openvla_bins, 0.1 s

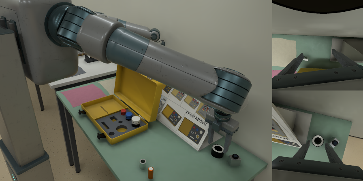R 374 250 984, 10 84 54, 63 37 -69, 67. L 106 -102 1400, -1 88 47, 70 34 -62, 128. Base. Camera 743, 1 -88 -47

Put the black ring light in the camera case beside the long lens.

129 129 129 128 128 128 134 128 128 128 128 128 128 255 128 128 128
